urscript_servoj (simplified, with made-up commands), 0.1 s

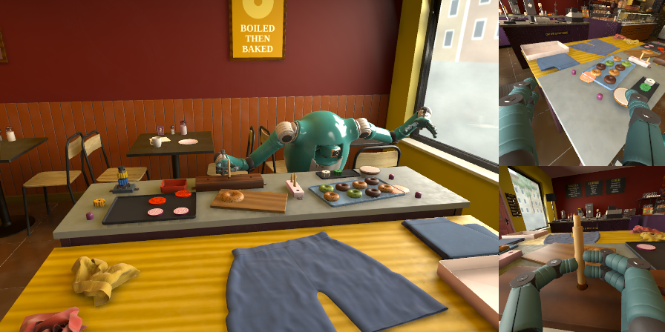R joints -2 32 69 107 -65 53 -147, 356 -617 945, 100 9 2, 10 -100 -1, 5, tips 0 -13 129, 12 9 131, -12 9 130. L joints -11 60 82 118 -50 75 -120, 341 436 1088, 72 -61 -32, -64 -77 1, 126, tips 0 75 145, 12 -74 147, -12 -74 147. Torso joints 370. Base. Camera 1901 -803 1514, -93 17 -33, 19 98 0
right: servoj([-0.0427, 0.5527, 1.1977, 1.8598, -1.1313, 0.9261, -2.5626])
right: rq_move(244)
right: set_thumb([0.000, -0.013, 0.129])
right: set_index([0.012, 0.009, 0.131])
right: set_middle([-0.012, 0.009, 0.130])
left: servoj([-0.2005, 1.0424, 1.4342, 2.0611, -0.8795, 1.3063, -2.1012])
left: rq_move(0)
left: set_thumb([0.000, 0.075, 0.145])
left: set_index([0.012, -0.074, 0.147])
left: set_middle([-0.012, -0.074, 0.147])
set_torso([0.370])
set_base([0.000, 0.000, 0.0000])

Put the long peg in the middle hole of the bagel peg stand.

right: servoj([-0.0321, 0.5404, 1.1865, 1.8409, -1.1338, 0.9366, -2.5869])
right: rq_move(255)
right: set_thumb([0.000, -0.002, 0.123])
right: set_index([0.012, -0.001, 0.125])
right: set_middle([-0.012, 0.000, 0.124])
left: servoj([-0.2008, 1.0454, 1.4351, 2.0633, -0.8803, 1.3036, -2.0976])
set_base([0.000, 0.000, -0.0001])
